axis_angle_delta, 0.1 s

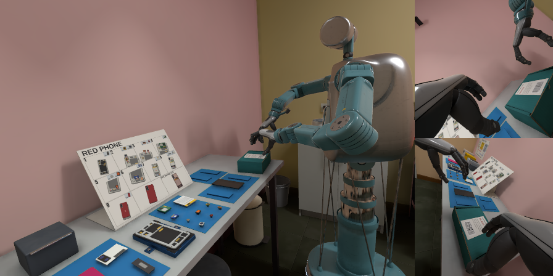R 430 -74 141, -14 11 -98, 80 60 -5, 70, tips 15 4 124, 21 90 125, 4 89 125. L 426 180 160, 55 -26 -79, -72 34 -61, 60, tips 15 -9 125, 21 -84 125, 4 -84 125. Base. Camera 164 1201 433, 46 -87 -19, -89 -45 -9

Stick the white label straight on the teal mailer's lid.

right position: -0.8 -3.1 1.1; rotation: 0.55 0.14 -0.82 8.2; gripper: 7.0; thumb: 0.0 0.0 0.0; index: 0.1 0.1 0.0; middle: 0.0 0.0 0.0
left position: 0.0 0.0 0.0; gripper: 6.0; thumb: 0.0 0.0 0.0; index: 0.0 0.0 0.0; middle: 0.0 0.0 0.0
base: 0.0 0.0 0.0
